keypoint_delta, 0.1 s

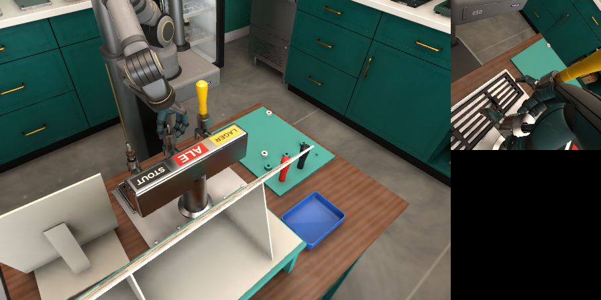R -137 541 600, -23 95 -22, 70 32 64, 31, tips 14 17 104, 20 60 105, 5 61 105. Base. Camera 747, 1 71 71, 100 -2 0

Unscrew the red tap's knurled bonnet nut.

R478499510572505478512496480t498516496i499491498m500492497 B500500500
